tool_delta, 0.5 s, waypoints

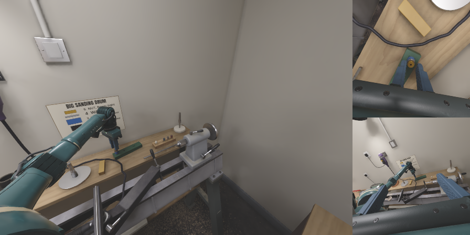R 246 -31 125, -74 21 64, 67 18 72, 110. L -347 438 527, -2 100 -1, -84 -1 53, 22. Base. Head 18 26. Camera 512, 0 43 90, 100 0 0

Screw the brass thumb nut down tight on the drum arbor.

R500500500 L497499512 B500500500
